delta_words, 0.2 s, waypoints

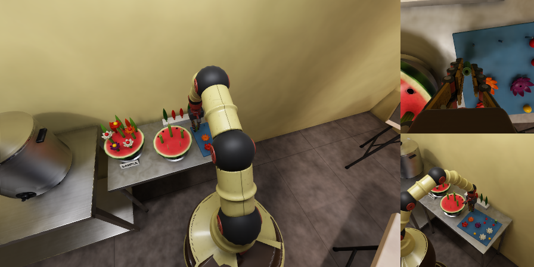R -26 909 719, 0 100 1, 96 0 29, 14. Camera 982, 0 81 59, 100 0 0

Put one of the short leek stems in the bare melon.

R left 4 up 51 near 3 tipaway 0 close 14
